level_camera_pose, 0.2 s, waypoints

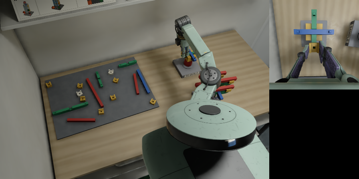R 323 1079 1061, 21 98 7, 33 0 -94, 29. Base. Camera 1250, 1 81 58, 100 -1 0
R581770515521598507533500406029 B500500500

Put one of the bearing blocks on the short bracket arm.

R581770515521598507533500406040
